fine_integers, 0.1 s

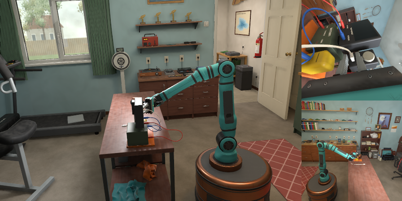R 710 120 167, 53 85 0, 0 0 100, 24. Base. Camera 769 1656 734, -7 -95 -31, -99 9 -5
70965,12025,16658,5501,19078,18982,2379,0,0,0

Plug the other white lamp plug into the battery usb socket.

70917,11926,16736,5511,19101,18970,2379,0,5,2
